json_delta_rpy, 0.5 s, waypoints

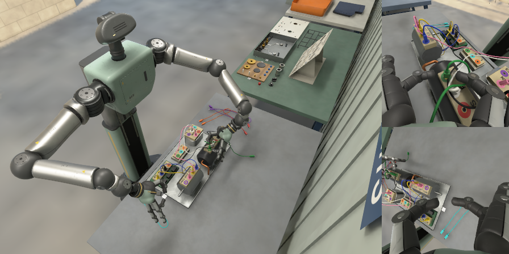R 521 -323 249, 40 49 -77, 42 -85 -32, 22, tips 0 -21 129, 23 101 131, 0 19 130, -23 103 129. L 514 76 144, -41 -74 -54, -86 50 -3, 37, tips 0 28 129, 23 -98 133, 0 -26 130, -23 -99 133. Base. Camera 905 -640 1247, -38 54 -75, 84 55 -4

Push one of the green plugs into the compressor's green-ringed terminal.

{"right": {"position": {"x": -0.3, "y": 0.1, "z": 0.2}, "thumb": {"thumb_x": 0.0, "thumb_y": 0.7, "thumb_z": -0.1}, "index": {"index_x": 0.0, "index_y": 2.6, "index_z": -2.5}, "middle": {"middle_x": 0.0, "middle_y": 0.1, "middle_z": -0.1}, "ring": {"ring_x": 0.0, "ring_y": 0.3, "ring_z": -0.4}}, "left": {"position": {"x": -2.5, "y": 2.6, "z": -3.7}, "rotation": {"roll": 4.7, "pitch": -2.1, "yaw": 2.5}, "grip": 0.44, "thumb": {"thumb_x": 0.0, "thumb_y": 13.8, "thumb_z": 0.5}, "index": {"index_x": 0.0, "index_y": -4.8, "index_z": -4.0}, "middle": {"middle_x": 0.0, "middle_y": -5.0, "middle_z": 0.4}, "ring": {"ring_x": 0.0, "ring_y": -3.8, "ring_z": -3.4}}, "base": {"forward": 0.1, "left": 0.1, "turn_left": 0.0}}
